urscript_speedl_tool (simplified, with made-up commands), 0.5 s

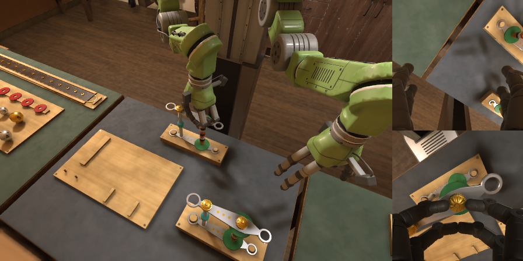R 15 509 460, 0 100 0, 57 0 -82, 19, tips 18 -18 130, 18 18 130, -18 6 129, -18 -6 129. L 279 459 247, 0 100 0, -99 0 -16, 126, tips 18 74 147, 18 -74 147, -18 -74 147, -18 74 147. Base. Camera 1540, 1 77 64, 100 -1 0

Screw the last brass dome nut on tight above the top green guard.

right: speedl(in_tool([0.017, -0.031, 0.000, -0.01, -0.01, 2.08]), a=5)
right: rq_move(246)
right: set_thumb([0.000, 0.000, 0.000])
right: set_index([0.000, 0.000, 0.000])
right: set_middle([0.000, 0.000, 0.000])
right: set_ring([0.000, 0.000, 0.000])
left: speedl(in_tool([0.000, 0.000, 0.000, 0.00, 0.00, 0.00]), a=5)
left: rq_move(0)
left: set_thumb([0.000, 0.000, 0.000])
left: set_index([0.000, 0.000, 0.000])
left: set_middle([0.000, 0.000, 0.000])
left: set_ring([0.000, 0.000, 0.000])
set_base([0.000, 0.000, 0.000])
